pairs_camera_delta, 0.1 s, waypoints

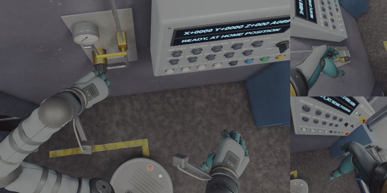R 193 148 642, 1 20 98, 61 -78 15, 96, tips 15 -12 123, 21 106 124, 4 106 125, -13 107 122, -28 104 102. L -159 -6 676, -39 1 92, -81 48 -34, 49, tips 15 -15 125, 21 -79 126, 4 -79 125, -12 -78 122, -27 -81 109. Camera 1913, -1 -20 -98

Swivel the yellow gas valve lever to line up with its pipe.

R: position x=+0 y=+0 z=+0 rotation rx=+0.1 ry=+0.0 rz=+0.0 | L: position x=+8 y=-15 z=+31 rotation rx=+3.5 ry=-8.9 rz=+11.4 grip=-5 thumb thumb_x=+0 thumb_y=-1 thumb_z=+0 index index_x=+0 index_y=+4 index_z=+0 middle middle_x=+0 middle_y=+3 middle_z=+0 ring ring_x=+0 ring_y=+3 ring_z=+0 little little_x=+0 little_y=+1 little_z=+0
